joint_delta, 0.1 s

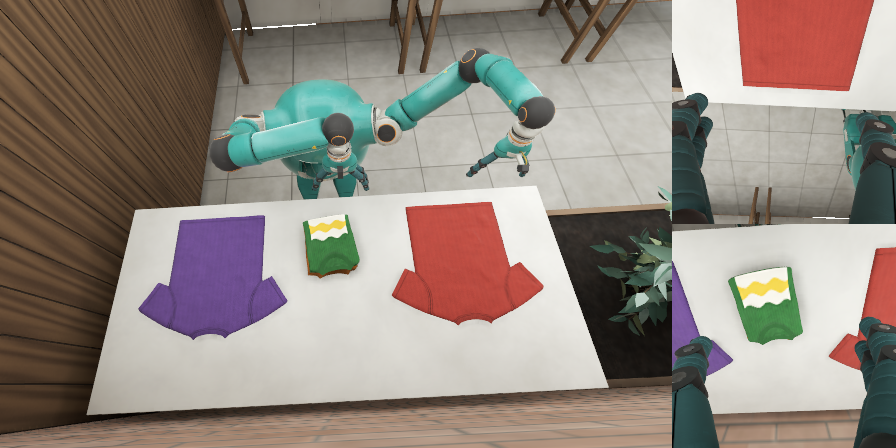R joints 156 36 -72 84 128 -105 -1, 367 61 1132, 0 0 -100, 0 100 0, 126, tips 0 -75 146, 12 74 147, -12 74 147. L joints 58 139 -21 84 -48 105 -94, 348 518 1124, 0 0 -100, 0 -100 0, 126, tips 0 75 145, 12 -74 147, -12 -74 147. Torso joints 353. Base. Camera 891 53 1963, -43 -1 -90, 5 100 -4

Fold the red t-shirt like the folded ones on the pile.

R500499500500500500500500 B500528501
